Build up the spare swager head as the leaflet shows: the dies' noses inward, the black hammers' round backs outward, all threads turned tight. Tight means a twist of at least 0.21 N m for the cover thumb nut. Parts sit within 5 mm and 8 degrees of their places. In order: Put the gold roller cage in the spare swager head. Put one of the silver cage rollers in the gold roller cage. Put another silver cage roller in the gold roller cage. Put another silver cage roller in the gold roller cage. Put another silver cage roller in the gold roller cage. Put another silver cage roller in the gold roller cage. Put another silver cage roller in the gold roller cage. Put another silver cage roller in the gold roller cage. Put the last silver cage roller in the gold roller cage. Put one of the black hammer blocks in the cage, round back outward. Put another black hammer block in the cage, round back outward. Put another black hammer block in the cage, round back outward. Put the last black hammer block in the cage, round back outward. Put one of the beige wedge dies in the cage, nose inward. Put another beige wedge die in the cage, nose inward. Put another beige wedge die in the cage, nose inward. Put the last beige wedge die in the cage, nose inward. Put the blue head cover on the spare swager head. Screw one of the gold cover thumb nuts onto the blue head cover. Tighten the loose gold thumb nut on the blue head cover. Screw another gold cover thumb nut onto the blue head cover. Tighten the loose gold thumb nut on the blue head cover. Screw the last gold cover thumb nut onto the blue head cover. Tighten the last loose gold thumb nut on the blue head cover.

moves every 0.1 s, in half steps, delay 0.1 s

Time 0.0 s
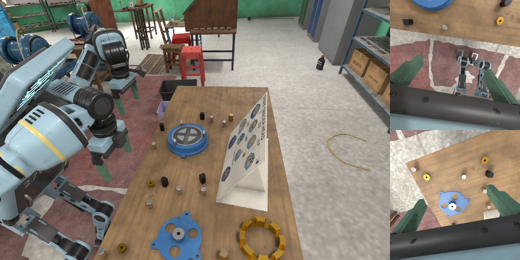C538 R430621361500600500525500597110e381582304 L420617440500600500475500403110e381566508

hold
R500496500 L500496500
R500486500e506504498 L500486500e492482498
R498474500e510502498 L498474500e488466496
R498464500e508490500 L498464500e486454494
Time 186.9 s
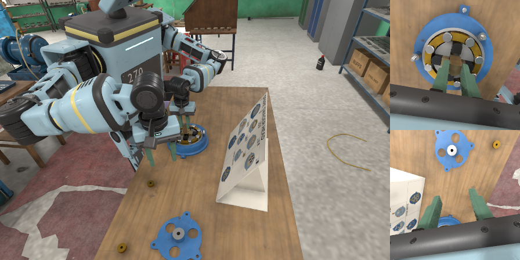C538 R465611354500600500404500472050e390570355 L473661457500600500401500516021e515607521

hold
hold
L500500500
L500504500
L500508500500498498500
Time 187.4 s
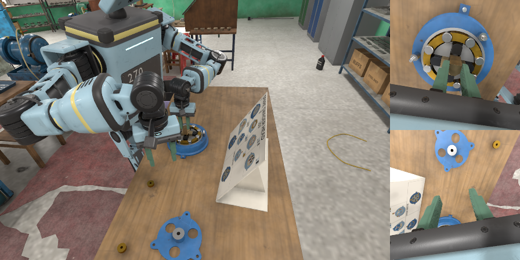C538 R465611354500600500404500472050e390570355 L473662458500600500401500516021e515607522

L500510500
L500510500500500500500
L500510500
L500510500
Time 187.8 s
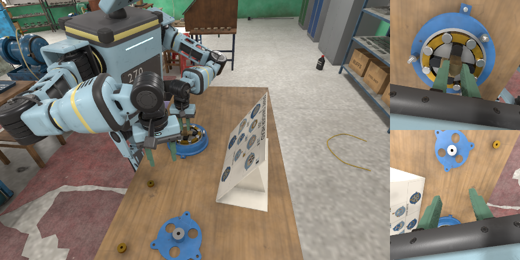C538 R465611354500600500404500472050e390570355 L473664457500600500401500515021e514608522

L500510500
L500510500
L500512500
L500512500
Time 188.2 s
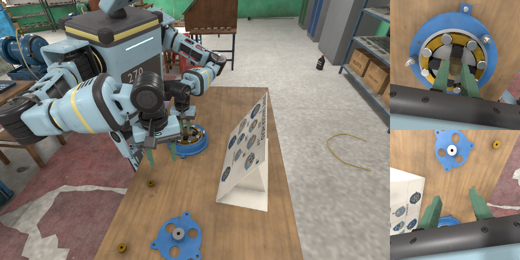C538 R465611354500600500404500472050e390570355 L473667458500600500401500515021e514609522

L500510500
L500510500
L500510500
L500510500
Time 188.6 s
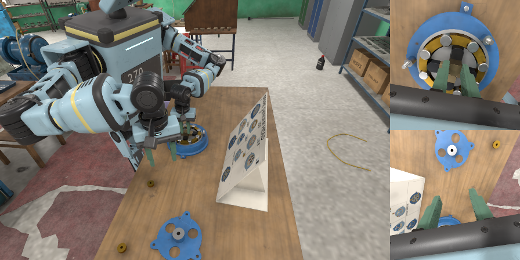C538 R465611354500600500404500472050e390570355 L473669458500600500401500515021e513610522

L500510500
L500510500
L500508500
L500504500500500500510
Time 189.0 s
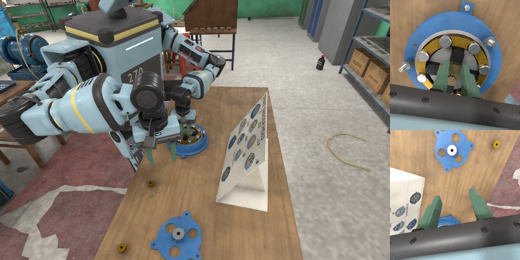C538 R465611354500600500404500472050e390570355 L473672458500600500401500515021e513611522

L500502500500500500507
hold
hold
hold
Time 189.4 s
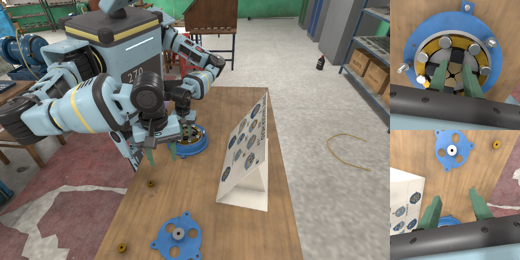C538 R465611354500600500404500472050e390570355 L473672458500600500401500515028e512612522

hold
R502524494500500500510 L502476502
R504550486 L510450508
R506576478500498500500 L536436526
R510592474500496500500 L564432545500498500522e541448560
